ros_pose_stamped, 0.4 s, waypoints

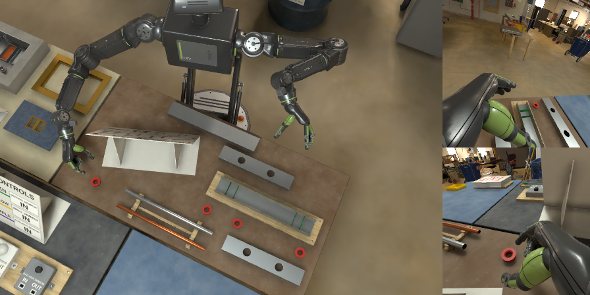R 576 -393 83, 20 68 -71, 98 -19 9, 39, tips 15 10 125, 15 84 125, 6 44 75, -10 40 66, -22 39 59. L 422 423 357, 78 -12 -61, -19 -98 -4, 96, tips 15 12 123, 21 -106 124, 4 -106 125, -13 -107 122, -28 -104 102. Base. Camera 1024 282 1710, -36 -7 -93, -19 98 0
right_pose: {position: {x: 0.5757, y: -0.3935, z: 0.0831}, orientation: {x: -0.703, y: -0.600, z: -0.320, w: 0.209}}
right_gripper: {position: 0.0385}
right_thumb: {thumb_x: 0.0153, thumb_y: 0.0101, thumb_z: 0.1246}
right_index: {index_x: 0.0154, index_y: 0.0836, index_z: 0.1252}
right_middle: {middle_x: 0.0061, middle_y: 0.0436, middle_z: 0.0748}
right_ring: {ring_x: -0.0099, ring_y: 0.0401, ring_z: 0.0664}
right_little: {little_x: -0.0217, little_y: 0.0392, little_z: 0.0593}
left_pose: {position: {x: 0.4220, y: 0.4229, z: 0.3569}, orientation: {x: 0.893, y: -0.096, z: 0.438, w: 0.023}}
left_gripper: {position: 0.0960}
left_thumb: {thumb_x: 0.0150, thumb_y: 0.0120, thumb_z: 0.1231}
left_index: {index_x: 0.0211, index_y: -0.1056, index_z: 0.1242}
left_middle: {middle_x: 0.0040, middle_y: -0.1062, middle_z: 0.1253}
left_ring: {ring_x: -0.0126, ring_y: -0.1069, ring_z: 0.1215}
left_little: {little_x: -0.0281, little_y: -0.1044, little_z: 0.1022}
base: {forward: 0.0000, left: 0.0000, turn_left: 0.000}

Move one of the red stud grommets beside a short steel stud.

right_pose: {position: {x: 0.6187, y: -0.3731, z: 0.0565}, orientation: {x: -0.743, y: -0.576, z: -0.270, w: 0.210}}
right_gripper: {position: 0.0384}
right_thumb: {thumb_x: 0.0153, thumb_y: 0.0100, thumb_z: 0.1246}
right_middle: {middle_x: 0.0061, middle_y: 0.0428, middle_z: 0.0743}
right_ring: {ring_x: -0.0100, ring_y: 0.0409, ring_z: 0.0660}
right_little: {little_x: -0.0215, little_y: 0.0392, little_z: 0.0593}
left_pose: {position: {x: 0.4225, y: 0.4232, z: 0.3566}, orientation: {x: 0.893, y: -0.096, z: 0.439, w: 0.024}}
